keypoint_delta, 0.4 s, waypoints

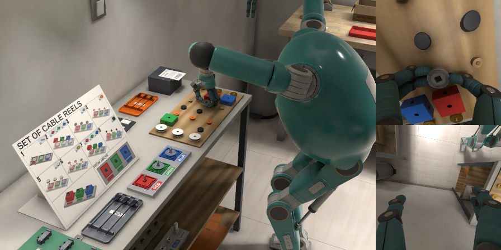R 309 784 2312, 0 100 0, -25 0 -97, 126, tips 0 -75 146, 12 74 147, -12 74 147. L 77 1046 1856, 0 100 1, -64 -1 77, 31, tips 0 26 129, 12 -21 130, -12 -24 130. Base. Camera 1058, 0 53 85, 100 0 0

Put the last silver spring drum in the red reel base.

L484462463510501487489501512t500496499i500503499m500504499 B500500500
